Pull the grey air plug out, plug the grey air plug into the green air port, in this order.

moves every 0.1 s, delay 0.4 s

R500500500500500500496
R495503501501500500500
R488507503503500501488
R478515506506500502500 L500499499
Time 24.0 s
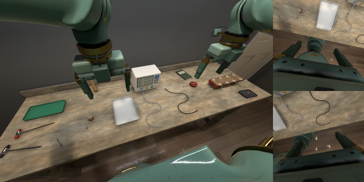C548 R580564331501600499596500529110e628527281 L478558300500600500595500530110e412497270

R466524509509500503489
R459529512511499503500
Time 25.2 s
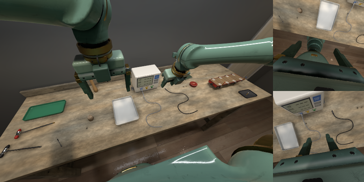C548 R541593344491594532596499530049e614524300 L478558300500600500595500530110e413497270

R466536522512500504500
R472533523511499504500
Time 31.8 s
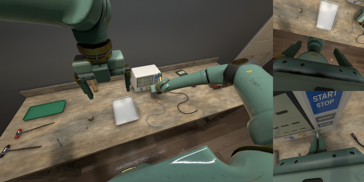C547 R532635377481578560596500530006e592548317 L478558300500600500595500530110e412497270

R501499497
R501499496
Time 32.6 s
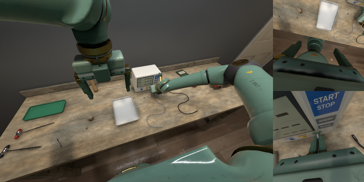C548 R532635377481577561596500529006e593549316 L478558300500600500595500530110e412497269

R500498498
R501495496
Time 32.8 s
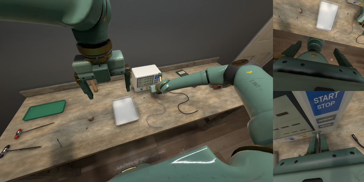C548 R532635377481577561596500529028e593549316 L478558300500600500595500530110e413497269

R503488492e506491498
R504480487
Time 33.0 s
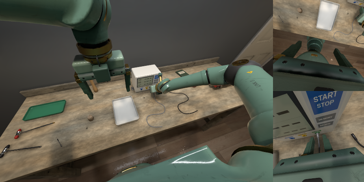C547 R532635377481577561596500529028e593549316 L478558300500600500595500530110e412497270

R505473484
R505466482
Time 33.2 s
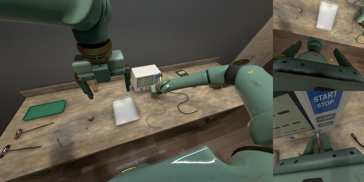C548 R533635376481577561596500530028e594549316 L478558300500600500595500530110e413497270

R505462483
R504461485
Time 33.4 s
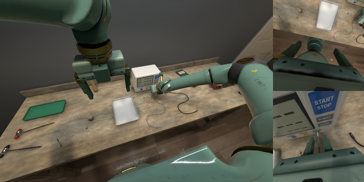C548 R533632374481577561596500529028e595547315 L478558300500600500595500530110e412497270

R503466488
R502475492e511494491
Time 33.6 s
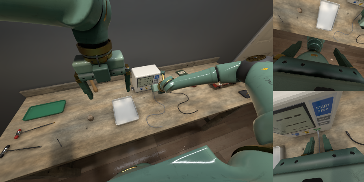C548 R534625371481577561596500529028e599544314 L478558300500600500595500530110e412497270

R501485496
hold
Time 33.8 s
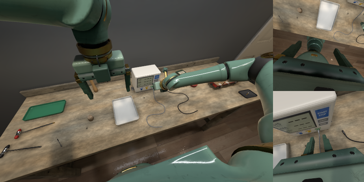C548 R536617367481577561596500530028e603540311 L478558300500600500595500530110e412497270

hold
hold
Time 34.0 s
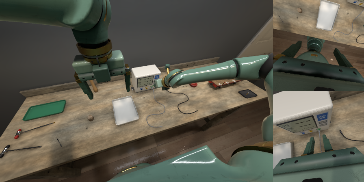C547 R536610365481577561595500530028e607537308 L478558300500600500595500530110e412497270

hold
hold
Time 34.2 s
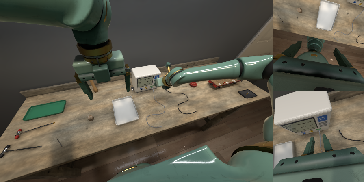C548 R536608364481577561595500530028e608537307 L478559300500600500595500530110e412497270

hold
hold
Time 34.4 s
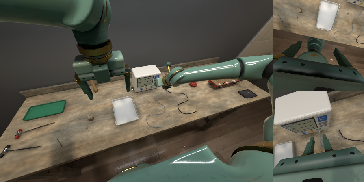C548 R536608364481577561596500530028e608537307 L478559300500600500595500530110e412497270

hold
hold
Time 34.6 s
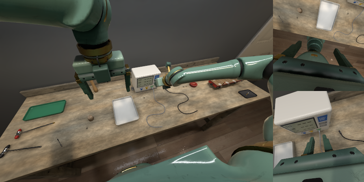C548 R536608364481577561596500530028e608537307 L478559300500600500595500530110e412497270

hold
hold
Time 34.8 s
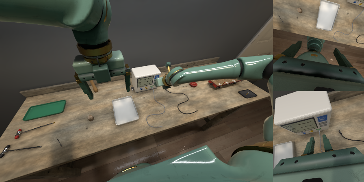C548 R536608364481577561596500530028e608537307 L478559300500600500595500530110e412497270

hold
hold
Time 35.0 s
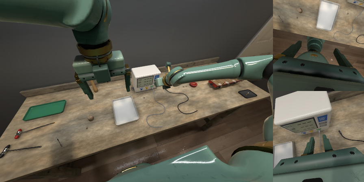C548 R536608364481577561596500530028e608537307 L478559300500600500595500530110e412497270

done
